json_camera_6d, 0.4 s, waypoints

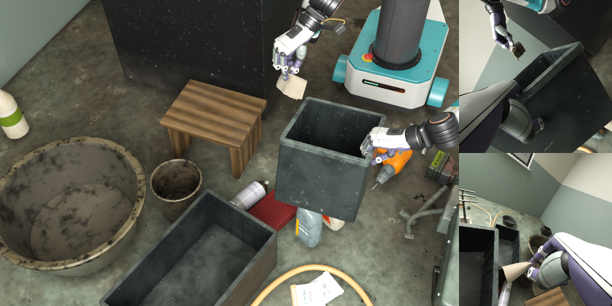R 160 -214 1443, -2 79 61, -90 24 -35, 0, tips 19 43 121, 22 57 122, 6 36 87, -9 32 78, -18 32 70. L 375 13 1415, -32 68 66, 82 54 -16, 2, tips 16 -33 122, 22 -51 120, 4 -48 120, -12 -48 119, -27 -59 107. Camera 1583, -7 -63 -77
{"right": {"position": [0.160, -0.214, 1.443], "rotation": [0.428, 0.558, -0.711, -0.904, 0.243, -0.352], "gripper": 0.000, "thumb": [0.019, 0.043, 0.121], "index": [0.022, 0.057, 0.122], "middle": [0.006, 0.036, 0.087], "ring": [-0.009, 0.032, 0.078], "little": [-0.018, 0.032, 0.070]}, "left": {"position": [0.375, 0.013, 1.415], "rotation": [0.471, -0.492, 0.732, 0.824, 0.543, -0.165], "gripper": 0.002, "thumb": [0.016, -0.033, 0.122], "index": [0.022, -0.051, 0.120], "middle": [0.004, -0.048, 0.120], "ring": [-0.012, -0.048, 0.119], "little": [-0.027, -0.059, 0.107]}}

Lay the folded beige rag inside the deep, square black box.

{"right": {"position": [0.218, -0.189, 1.409], "rotation": [0.658, 0.467, -0.591, -0.750, 0.475, -0.460], "gripper": 0.000, "thumb": [0.019, 0.049, 0.118], "index": [0.021, 0.046, 0.118], "middle": [0.006, 0.036, 0.086], "ring": [-0.009, 0.031, 0.077], "little": [-0.018, 0.032, 0.071]}, "left": {"position": [0.375, 0.009, 1.413], "rotation": [0.455, -0.501, 0.736, 0.822, 0.554, -0.131], "gripper": 0.000, "thumb": [0.019, -0.077, 0.093], "index": [0.020, -0.043, 0.117], "middle": [0.006, -0.034, 0.110], "ring": [-0.011, -0.045, 0.117], "little": [-0.026, -0.056, 0.107]}}
